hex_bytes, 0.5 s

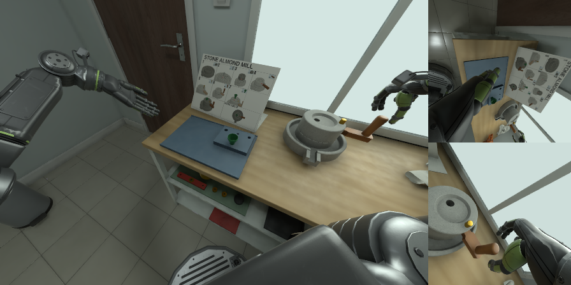R 568 268 403, 25 97 -1, 16 -3 99, 58, tips 15 10 125, 24 83 125, 6 83 125, -10 41 65, -21 39 59. L -210 213 481, 96 -4 28, 3 -96 -27, 30, tips 56 -104 75, 27 -144 97, 4 -154 102, -18 -145 97, -40 -124 85. Base. Camera 475, 0 71 70, 100 0 0

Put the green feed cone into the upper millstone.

CBF7916ED7288054D8660800800800800800800800800800800800800800800800800800800800800800B0C800800800800800800800800800800800800800800800800800800
